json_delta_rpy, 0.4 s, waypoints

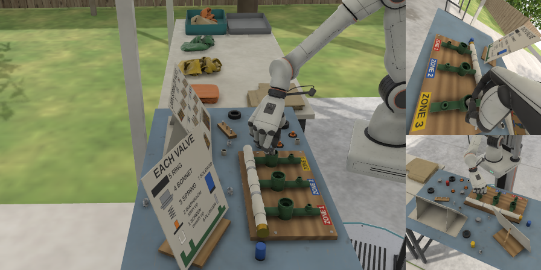R 446 226 929, -1 -10 -99, 17 98 -10, 3, tips 25 48 155, 25 82 157, 9 63 94, -14 59 84, -31 58 76. Base. Camera 192 1454 1723, 34 -79 -51, -92 -38 -1

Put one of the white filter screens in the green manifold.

{"arm": {"position": {"x": -0.5, "y": 0.3, "z": -4.2}, "rotation": {"roll": 4.9, "pitch": -0.6, "yaw": 0.0}, "grip": 0.01, "thumb": {"thumb_x": -0.2, "thumb_y": 4.0, "thumb_z": -2.2}, "index": {"index_x": 0.2, "index_y": -3.7, "index_z": -2.4}, "middle": {"middle_x": -0.1, "middle_y": -0.5, "middle_z": 0.7}, "ring": {"ring_x": -0.3, "ring_y": 0.4, "ring_z": -0.4}, "little": {"little_x": 0.8, "little_y": -0.5, "little_z": 0.6}}}
